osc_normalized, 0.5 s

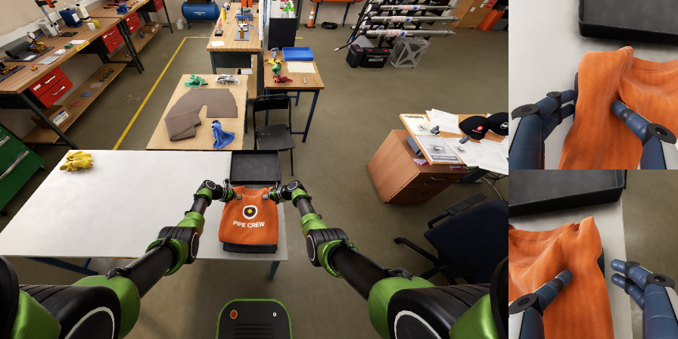R 654 -105 86, 34 8 -94, 1 -100 -8, 55, tips 0 -39 146, 12 33 146, -12 33 146. L 655 126 86, 34 -9 -94, -4 -100 8, 51, tips 0 35 145, 12 -33 146, -12 -33 147. Base. Head 0 52. Camera 111 0 1042, 62 0 -79, 0 -100 0

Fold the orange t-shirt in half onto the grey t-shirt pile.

[0.003, -0.019, 0.001, 0.000, 0.000, 0.000, 0.18, 0.000, 0.027, -0.007, 0.000, 0.000, 0.000, 0.000, 0.000, 0.000, -0.002, 0.023, 0.005, 0.000, 0.000, 0.000, 0.19, 0.000, 0.000, 0.000, 0.000, 0.000, 0.000, 0.000, 0.000, 0.000, 0.000, 0.000, 0.000, 0.000, 0.000]
